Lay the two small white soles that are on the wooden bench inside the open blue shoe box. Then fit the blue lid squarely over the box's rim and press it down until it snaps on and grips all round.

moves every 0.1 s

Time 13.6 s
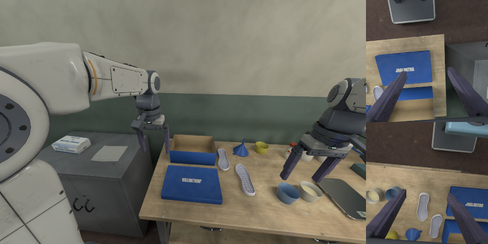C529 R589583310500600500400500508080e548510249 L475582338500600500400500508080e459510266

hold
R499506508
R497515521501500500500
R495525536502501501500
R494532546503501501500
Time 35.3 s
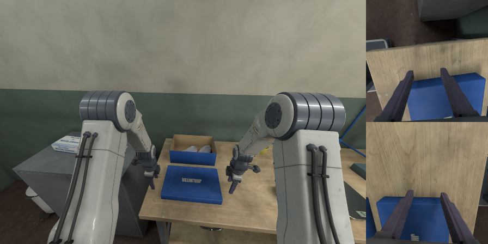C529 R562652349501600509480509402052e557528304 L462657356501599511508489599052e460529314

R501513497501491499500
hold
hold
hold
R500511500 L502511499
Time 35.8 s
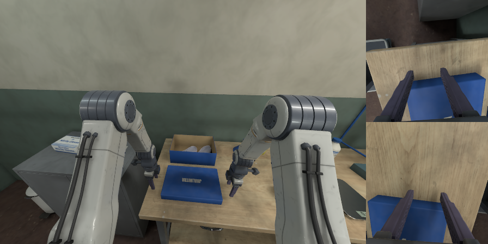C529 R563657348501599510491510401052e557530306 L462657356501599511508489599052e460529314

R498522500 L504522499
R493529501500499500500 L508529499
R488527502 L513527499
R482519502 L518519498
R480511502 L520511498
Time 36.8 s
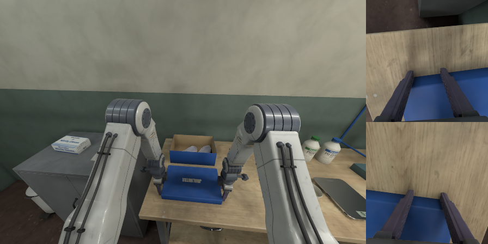C529 R554669349501599510492510401052e552537314 L471668356501599511508489599052e467537321

hold
hold
R498485500 L502485500
R499470501 L502470501
R499452503 L502452503
R499443506 L502443506
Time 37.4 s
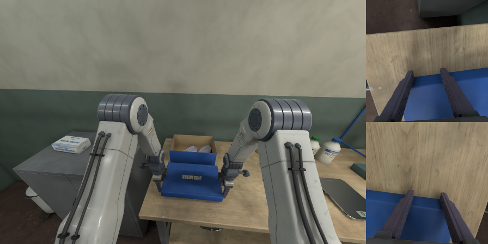C529 R554660349501599510492510401052e552531308 L471660356501599511508489599052e466531315

R499437510 L503437510
R499437514 L503437514
R501447527 L504447528
R502459541 L506459542
R503476555 L507476555
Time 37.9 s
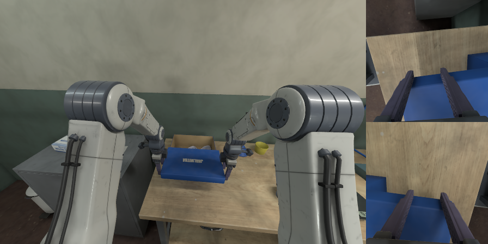C529 R555635359501599510491511401052e552523297 L472635366501599511509489599052e464523305

R503488561 L507488561
R503496564 L507496564
R504499564 L508499564
R504500561 L508500561
R503500557 L507500557
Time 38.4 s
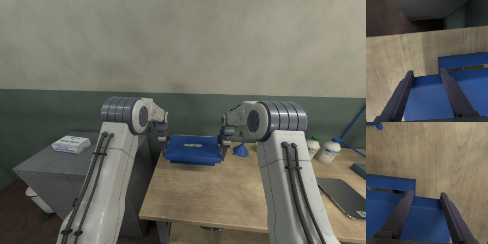C529 R557632386501600510491510401052e553537314 L474632393501599510509490599052e466537321

R502500551 L506500551
R502500546 L506500546
R501500540 L506500540
R501501534501500501500 L505501534
R500506523 L504506523
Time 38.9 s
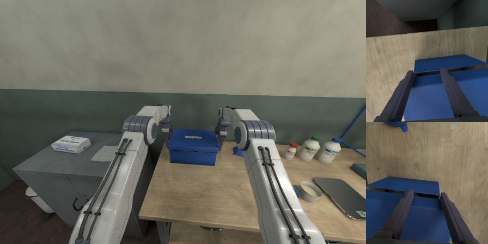C529 R559632406501600510491510401052e554557327 L475632413500599510509490599052e467557335

R499512514 L503512514
R498514507 L502514506
R498511503 L502512503
R498506501
R498502500
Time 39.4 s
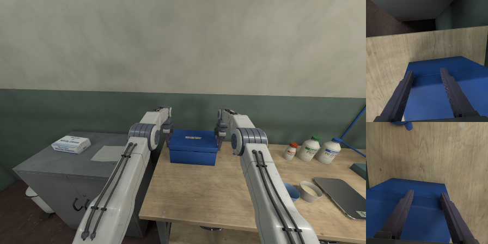C529 R559637410501599510491510401052e554564330 L476637417501599511509489599052e467565338

hold
hold
R497500500500500500500 L502500499
hold
hold
hold
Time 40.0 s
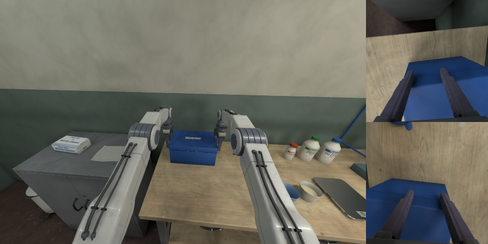C529 R559638410501599510491511401052e554564330 L476637417501599511509489599052e467565338

R498500500 L502500499
R498501500 L503501499
R498504500 L503504499
R498506500501500501500 L503506499
R498509500 L502509499501500500500
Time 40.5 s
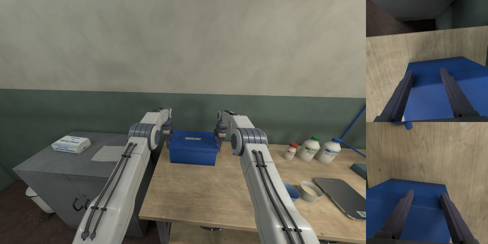C529 R560639410501599511491511401052e554564331 L476639417501599511508489599052e467565338

R498510500501500500500 L502510499
R497513500501500500500 L503514499501500499500
R497516500502500500500 L503516499501500499500
R497514500 L503515499502500499500
R497513500 L503513499
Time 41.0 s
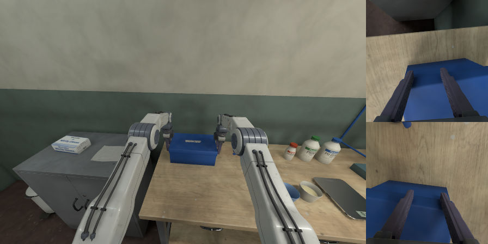C529 R560645410502599513492513401052e554564330 L476645417501599513508487599052e467564338

R497509500 L503509500
hold
R496502500
hold
hold
R500499499 L500498500
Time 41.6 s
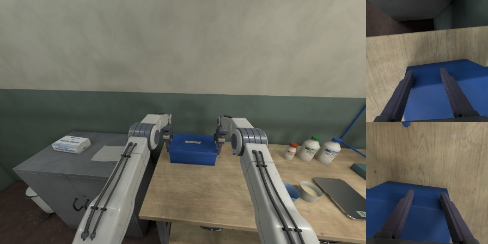C529 R560647410502599514491514401052e555564331 L475647417501599514508486599052e467564338

R504496502501500501484 L496496502501500500484
R508487514506500500500 L496487515506500499500
R510477528511500499470 L497478529511500499480
R507471538515500498500 L502472539515500498500
R503472539516500498500 L507472539516500499500
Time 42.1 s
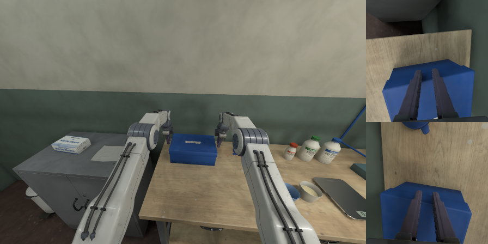C529 R563639420503596527492527404020e556564330 L475639427502596527508473596020e466564338

R491480528511500499500 L516480527511500499500
R479491515506500500500 L525490512
R477502506 L524502501
R483510502 L517509498501500500500
R491515499 L509515497
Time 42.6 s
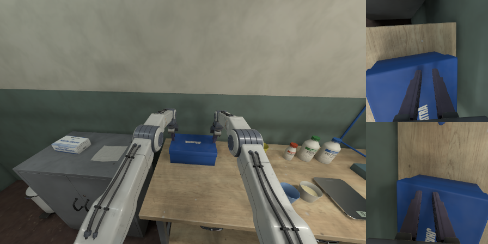C529 R555638426503594534492534406020e552566331 L484637432503594534508466594020e470567338

R496517498 L503518497
R498518496 L500518496
R498522496 L500522496
R498522495 L500522496
R498522496
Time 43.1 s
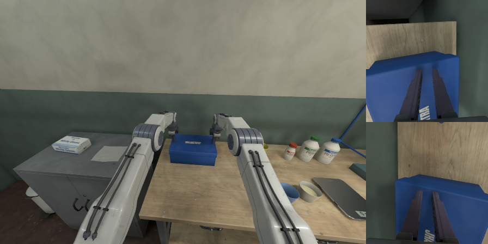C529 R555639426503593537492537407018e552565332 L484639432503593536508463593018e471565338

hold
hold
R498511498 L500511499
R499501500 L500501501
R502493500 L497493502
R507487500 L492487502
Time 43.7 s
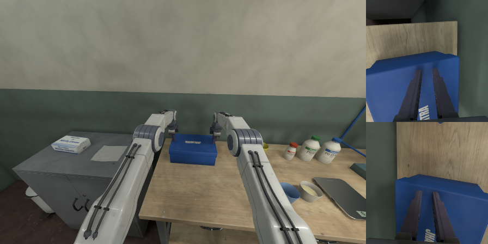C529 R555638425503594534492534406019e552565331 L483638431503594534508466594020e471566338

R518488499 L481487503
R525494498 L474494502
R522508496 L478508500
R513519495 L487519497
R503525494 L497525496
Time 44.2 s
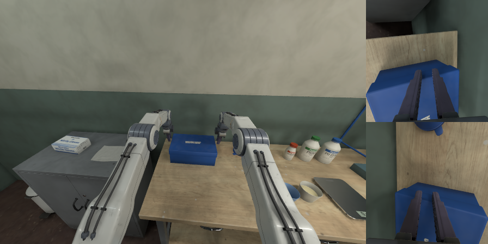C529 R563639424503594534492534406020e556564330 L475639432503594534508466594020e466565338

R497526495 L502526495
R494519497 L505520496
R493511499 L507511497
R494505500 L506505499
R495501500 L505501500
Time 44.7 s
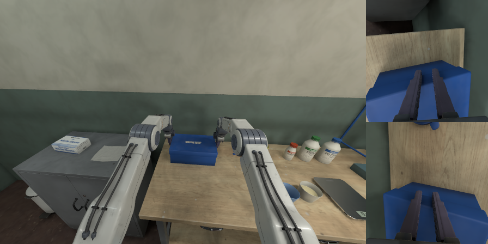C529 R561646423503594535492535407020e555565331 L477646430503594534508466594020e467566338

R496499500 L504499500
R496497500 L504497500
R496495500 L504495500
R496494500 L504494500
R496495501 L504494500
hold
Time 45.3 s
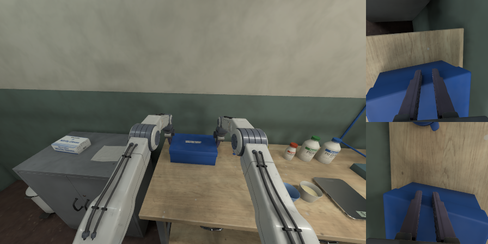C529 R561645423503594534492534406019e555565331 L477644430502594534508466594020e467565338

hold
R496498500
hold
R496499500 L504500500
R496502500 L504503500
R496505500 L503506500
R498505500 L501505500
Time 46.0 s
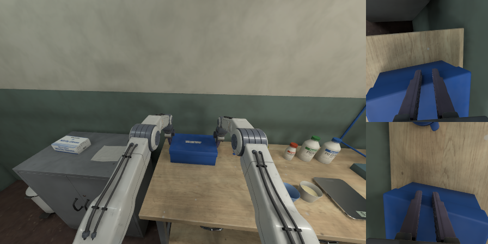C529 R561645423503594534492534406019e555565331 L477645430502594534508466594020e467566338

R500503500 L499502500
R504499500 L495499500
R508494499500500500503 L492494500
R510483499500500500503 L490483501
R509472497500500500517 L491472499500500500519
